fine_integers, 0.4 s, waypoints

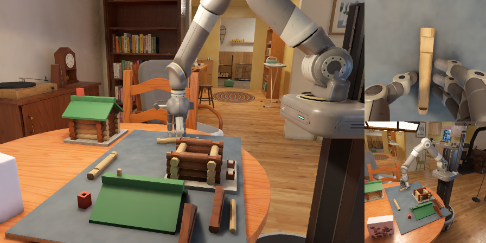R 523 -233 40, 0 -1 -100, 8 -100 1, 29, tips 0 -28 176, 30 25 178, 0 25 177, -30 26 178. Base. Camera 566 832 404, -6 -96 -27, -100 5 2
52282,-23347,3974,31305,1314,-41,2938,0,-2782,17557,3034,2512,17790,0,2486,17747,-3034,2571,17795,0,0,0

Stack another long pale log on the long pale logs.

52283,-23347,3678,31305,1311,-10,1785,0,-2120,17554,3034,1696,17792,0,1988,17746,-3034,1752,17797,0,1,-2
